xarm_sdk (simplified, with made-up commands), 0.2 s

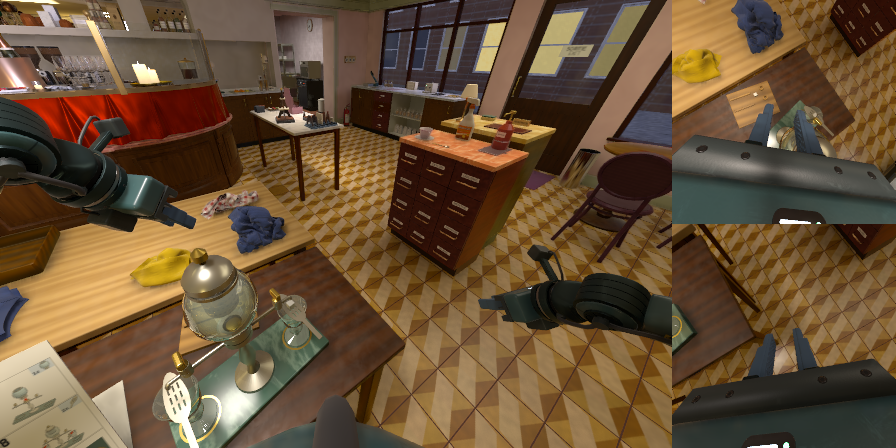R 430 -348 998, 57 15 -81, 26 -97 0, 26. L 446 277 1209, 57 -11 -81, -19 -98 0, 30. Base. Head 0 36. Camera 117 0 1441, 81 0 -59, 0 -100 0
right.set_servo_cartesian([429.7, -347.8, 997.9, 180.0, -36.1, 15.0])
right.set_gripper_position(199)
left.set_servo_cartesian([446.2, 276.6, 1209.0, 179.8, -35.4, -11.0])
left.set_gripper_position(231)
base.move(0.0, 0.0, 0.0)
head.move(0.0, 36.0)

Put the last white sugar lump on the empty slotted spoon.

right.set_servo_cartesian([429.8, -347.8, 997.8, 180.0, -36.1, 15.0])
left.set_servo_cartesian([470.9, 302.5, 1176.1, 179.7, -34.9, -4.9])
